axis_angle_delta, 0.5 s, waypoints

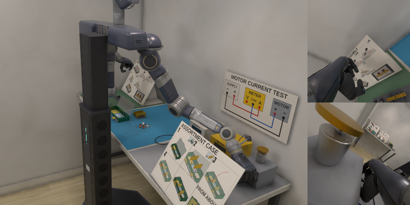R 282 -725 29, 2 -17 -98, -20 -97 17, 0, tips 17 36 105, 19 56 107, 7 45 62, -10 43 56, -22 42 51. L 359 443 262, 26 22 -94, -97 4 -26, 12, tips 17 -28 106, 17 -66 108, 6 -43 74, -10 -41 66, -22 -39 59. Base. Camera -709 -1279 811, 57 74 -36, 80 -60 4

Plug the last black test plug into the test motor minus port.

right position: 1.3 0.0 0.1; rotation: 0.09 0.08 -0.99 0.6; thumb: 0.4 1.8 -0.8; index: 0.5 -2.0 -1.7; middle: 0.0 0.0 0.0; ring: 0.0 0.0 0.0; little: 0.0 0.0 0.0
left position: 0.0 0.0 0.0; rotation: -0.97 0.24 0.01 0.1; gripper: 1.3; thumb: 0.0 0.1 0.1; index: 0.0 -0.1 0.0; middle: 0.0 0.0 0.0; ring: 0.0 0.0 0.0; little: 0.0 -0.1 -0.1
base: 0.0 0.0 0.0
